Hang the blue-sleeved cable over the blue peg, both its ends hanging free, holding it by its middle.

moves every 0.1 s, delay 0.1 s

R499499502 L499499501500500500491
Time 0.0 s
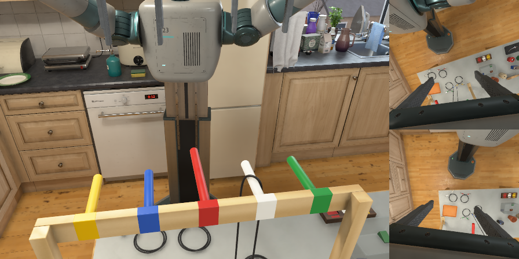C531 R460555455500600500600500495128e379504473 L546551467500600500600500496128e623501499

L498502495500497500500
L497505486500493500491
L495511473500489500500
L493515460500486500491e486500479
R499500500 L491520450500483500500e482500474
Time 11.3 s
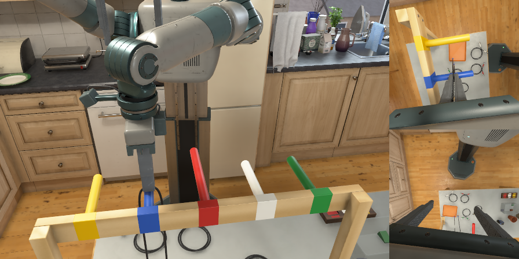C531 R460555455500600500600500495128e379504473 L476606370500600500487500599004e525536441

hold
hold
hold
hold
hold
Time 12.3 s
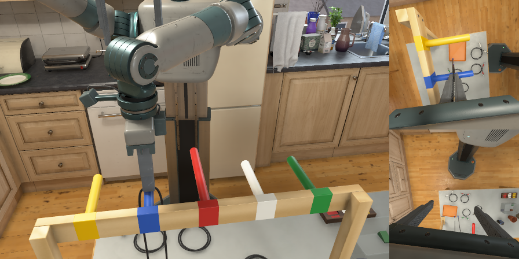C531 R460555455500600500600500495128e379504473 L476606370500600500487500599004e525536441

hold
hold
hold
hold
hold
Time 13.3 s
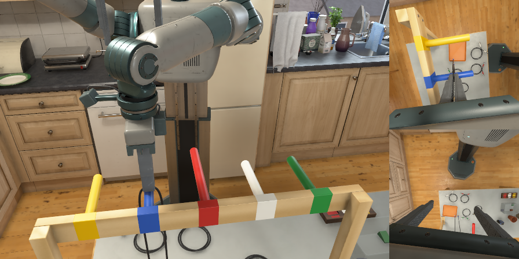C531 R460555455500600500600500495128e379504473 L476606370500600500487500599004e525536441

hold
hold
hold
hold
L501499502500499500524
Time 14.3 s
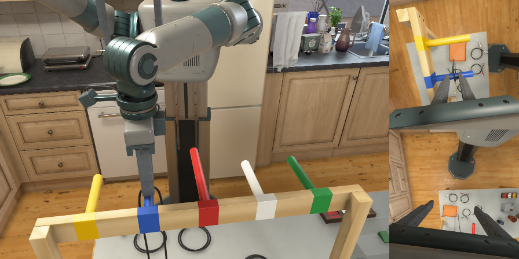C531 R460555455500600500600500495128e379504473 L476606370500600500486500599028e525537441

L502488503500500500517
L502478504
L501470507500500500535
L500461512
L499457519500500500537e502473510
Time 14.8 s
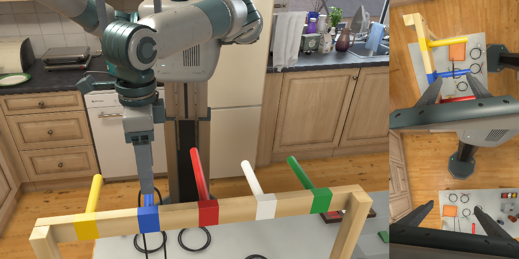C531 R460555455500600500600500495128e379504473 L476597371500600500486500599079e524532442

L499458525
L499463529500500500519
L498472528
L499481522
L500490514
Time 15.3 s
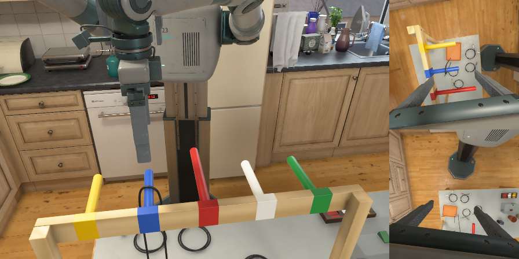C531 R460555455500600500600500495128e379504473 L475582382500600500486500599128e531517447

hold
L501498503
hold
hold
hold
hold
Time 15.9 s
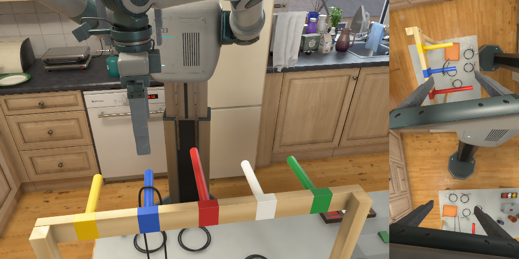C531 R460555455500600500600500495128e379504473 L474581383500600500486500599128e531516447

hold
hold
hold
hold
hold
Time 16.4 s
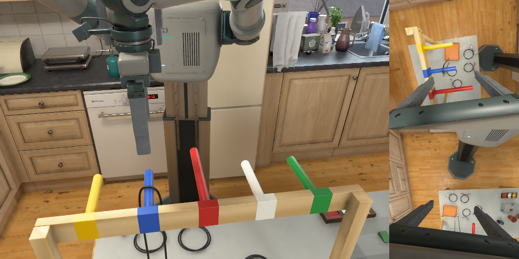C531 R460555455500600500600500495128e379504473 L474581383500600500486500599128e531516447

hold
hold
hold
hold
hold
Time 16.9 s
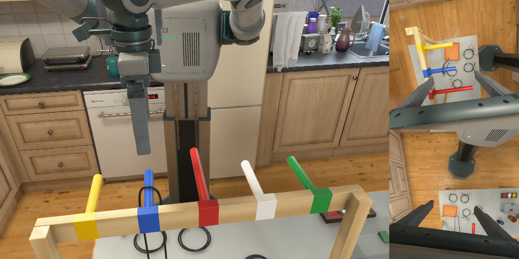C531 R460555455500600500600500495128e379504473 L474581383500600500486500599128e531516447

done
